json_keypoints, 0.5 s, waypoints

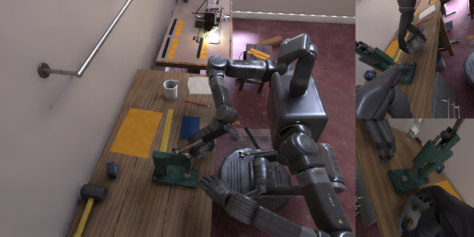R 411 181 57, 0 0 -100, 83 56 0, 85, tips 15 -3 124, 21 97 125, 4 97 125, -12 97 122, -27 93 108. L 337 392 74, 0 0 -100, -61 79 0, 96, tips 15 31 112, 22 -124 112, 4 -124 113, -13 -125 110, -29 -120 89. Camera 432 693 932, 12 -61 -78, -99 -16 -2
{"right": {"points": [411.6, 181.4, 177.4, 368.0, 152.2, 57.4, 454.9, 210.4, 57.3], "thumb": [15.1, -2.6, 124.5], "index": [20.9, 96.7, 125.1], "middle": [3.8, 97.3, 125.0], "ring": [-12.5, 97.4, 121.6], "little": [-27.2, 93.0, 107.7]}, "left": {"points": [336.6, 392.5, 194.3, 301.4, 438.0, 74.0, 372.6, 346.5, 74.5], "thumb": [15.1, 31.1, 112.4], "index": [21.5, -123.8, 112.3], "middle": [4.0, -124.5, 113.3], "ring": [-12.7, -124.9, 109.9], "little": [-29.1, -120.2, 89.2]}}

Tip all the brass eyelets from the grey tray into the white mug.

{"right": {"points": [468.8, 114.5, 240.1, 421.1, 105.7, 121.6, 507.7, 128.8, 118.9], "thumb": [15.8, 25.1, 124.6], "index": [20.1, 80.1, 126.4], "middle": [3.9, 89.6, 125.0], "ring": [-12.3, 94.2, 121.9]}, "left": {"points": [336.5, 392.4, 194.1, 301.3, 438.0, 73.9, 372.5, 346.4, 74.3], "thumb": [15.1, 31.3, 112.3], "middle": [4.1, -123.6, 113.2], "ring": [-12.6, -124.9, 109.9], "little": [-28.9, -120.2, 89.1]}}
